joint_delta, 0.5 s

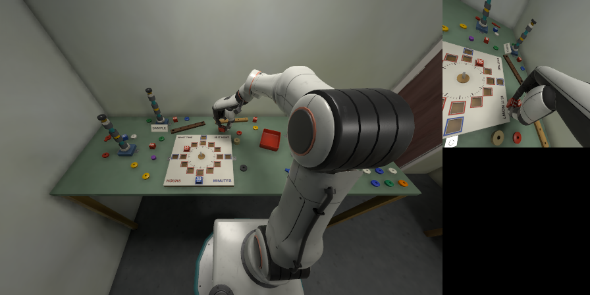R joints -3 10 105 25 57 -91, 606 145 882, 1 -1 -100, 55 83 0, 9, tips 21 45 176, 22 86 178, 9 63 89, -14 60 80, -31 59 73. Torso joints 348. Base. Head 0 50. Camera 18 157 1410, 64 0 -77, 0 -100 0

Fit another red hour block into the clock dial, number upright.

R401542454488591372491t501516495i502485495m500500500r500500500l501500501 B500500500 E501500
